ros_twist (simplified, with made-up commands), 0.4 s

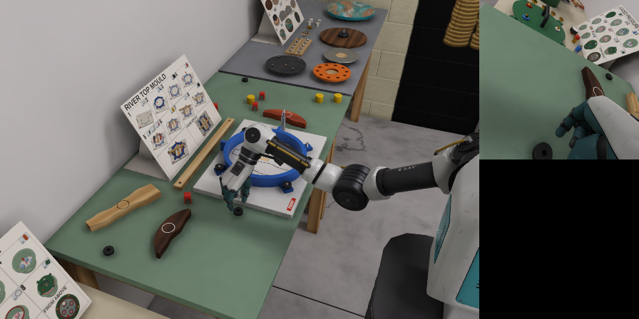R 591 -239 46, 0 0 -100, 40 92 0, 23, tips 15 20 125, 15 73 126, 7 44 74, -10 40 66, -21 39 59. Base. Camera 203 648 970, 31 -72 -61, -92 -39 -1

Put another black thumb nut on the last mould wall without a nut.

twist: {linear: {x: -0.001, y: -0.003, z: -0.023}, angular: {x: 0.00, y: 0.00, z: 0.00}}
gripper: {position: 0.023}
thumb: {thumb_x: 0.000, thumb_y: 0.000, thumb_z: 0.000}
index: {index_x: 0.000, index_y: 0.000, index_z: 0.000}
middle: {middle_x: 0.000, middle_y: 0.000, middle_z: 0.000}
ring: {ring_x: 0.000, ring_y: 0.000, ring_z: 0.000}
little: {little_x: 0.000, little_y: 0.000, little_z: 0.000}
cmd_vel: {linear: {x: 0.000, y: 0.000}, angular: {z: 0.000}}
